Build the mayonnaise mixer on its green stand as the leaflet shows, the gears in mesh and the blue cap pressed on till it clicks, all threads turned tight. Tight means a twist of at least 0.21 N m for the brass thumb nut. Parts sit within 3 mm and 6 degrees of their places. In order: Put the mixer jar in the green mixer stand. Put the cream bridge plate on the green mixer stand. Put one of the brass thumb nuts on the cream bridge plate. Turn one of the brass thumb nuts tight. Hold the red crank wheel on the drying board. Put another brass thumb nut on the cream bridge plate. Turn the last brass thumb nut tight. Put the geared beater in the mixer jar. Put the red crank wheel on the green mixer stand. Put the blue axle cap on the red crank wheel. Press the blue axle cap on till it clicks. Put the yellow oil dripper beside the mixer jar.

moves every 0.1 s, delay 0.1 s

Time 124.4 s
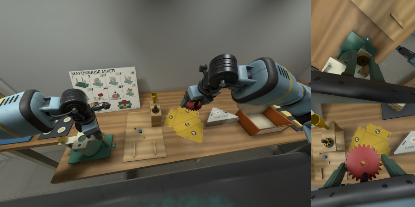C544 R545585339491593536597500525089e621555298 L436613314499600501547502412029e374554268 E492544

L505500492498550499506
L505500492498554499500
L505500492498554499500e500496501
L504500492498555499500e500495501
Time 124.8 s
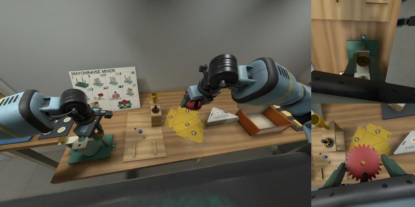C544 R545585339491593536597500524089e621555298 L436613313499600501472501404028e373553268 E492544

L502501493498554500500e500497500
L500501494498554500506
L500501496499554500500
L501501497499553499500
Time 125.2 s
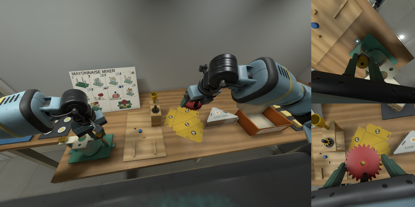C544 R545585339491593537597500524089e621555298 L436613313499600500412500453028e373552269 E492544

L502501498499554499500
L503501499499555499500e500497501
L504501499500555499500
L506501500500553498500
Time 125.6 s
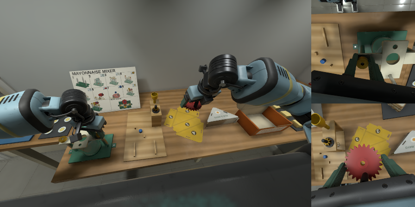C544 R545585339491593537597500524089e621555298 L435613313498600500408498539028e374551269 E492544

L502500500500486500500
R502500500
hold
hold
